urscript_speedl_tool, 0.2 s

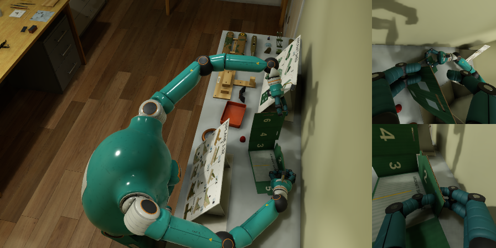R 426 1356 875, 30 34 89, 95 -9 -29, 0, tips 0 -6 127, 12 10 132, -12 10 131. L 410 1137 1019, 22 63 -74, -39 -64 -66, 45, tips 0 31 129, 12 -31 131, -12 -31 130. Base. Camera 1393, -1 76 65, 100 2 0

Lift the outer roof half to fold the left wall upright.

speedl(in_tool([-0.002, -0.006, -0.002, -0.05, 0.07, -0.11]), a=5) # right
rq_move(255) # right
set_thumb([0.000, 0.000, 0.000]) # right
set_index([0.000, 0.000, 0.000]) # right
set_middle([0.000, 0.000, 0.000]) # right
speedl(in_tool([-0.009, 0.014, 0.017, 0.23, 0.40, -0.37]), a=5) # left
rq_move(166) # left
set_thumb([0.000, 0.000, 0.000]) # left
set_index([0.000, 0.000, 0.000]) # left
set_middle([0.000, 0.000, 0.000]) # left
set_base([0.000, 0.000, 0.00])
